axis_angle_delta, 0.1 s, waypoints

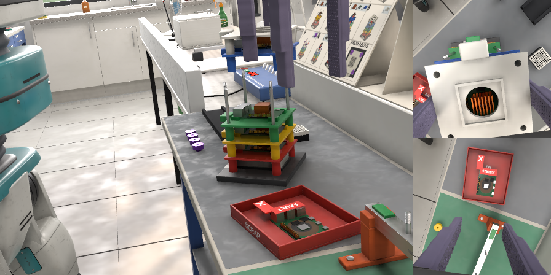R 601 -265 248, 0 0 -100, 91 42 0, 64. L 556 46 238, 0 0 -100, 35 94 0, 120. Base. Camera 510 -901 379, -7 95 -30, 99 4 -11

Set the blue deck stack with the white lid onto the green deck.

right position: -0.1 0.0 0.0; rotation: -0.61 -0.72 0.33 0.2
left position: -0.1 -1.2 0.0; rotation: -0.17 0.11 -0.98 0.9; gripper: 11.0
base: 0.0 0.0 0.0
